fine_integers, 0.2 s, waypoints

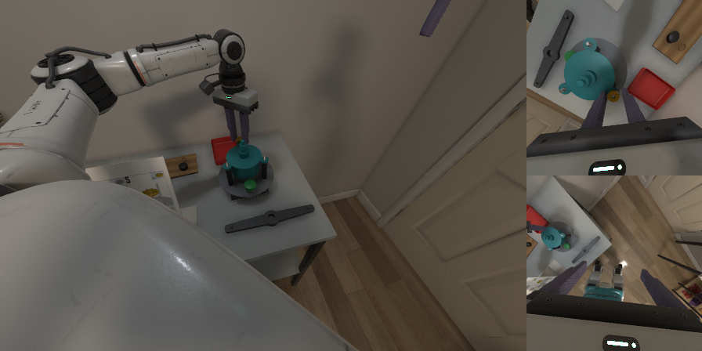R 439 -31 1335, 0 0 -100, 0 -100 0, 128. L 494 395 1001, 0 0 -100, -6 100 0, 37. Base. Head 35 48. Camera 135 45 1363, 55 38 -74, 57 -82 0
43909,-3058,133509,-31416,5,-8,12800,49425,39498,100074,-994,31378,48,3717,0,0,0,6100,8378

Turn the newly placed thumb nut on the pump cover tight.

43905,-3082,133510,-31414,4,-10,12800,49440,39424,100087,-5309,30961,38,3717,0,-6,-10,6089,8369
